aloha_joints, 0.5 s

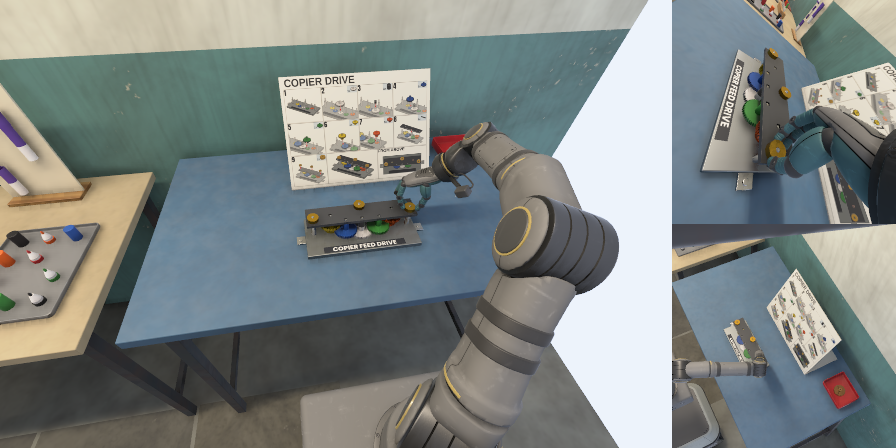R joints 48 32 29 80 24 67 -89, 516 -119 75, -1 0 -100, 54 84 0, 20, tips 11 22 104, 20 55 105, 5 55 104. Torso joints 440. Base. Head -9 47. Camera 19 145 572, 68 -11 -73, -16 -99 0
[0.834, 0.560, 0.499, 1.388, 0.410, 1.174, -1.556, 0.25, 0.011, 0.022, 0.104, 0.020, 0.055, 0.105, 0.005, 0.055, 0.104, 0.440, 0.000, 0.000, 0.000, -0.161, 0.814]

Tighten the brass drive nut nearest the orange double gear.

[0.528, 0.171, 0.228, 1.868, 0.140, 0.475, -0.267, 0.06, 0.015, 0.041, 0.098, 0.018, 0.045, 0.102, 0.005, 0.050, 0.102, 0.440, 0.000, 0.000, 0.000, -0.161, 0.814]
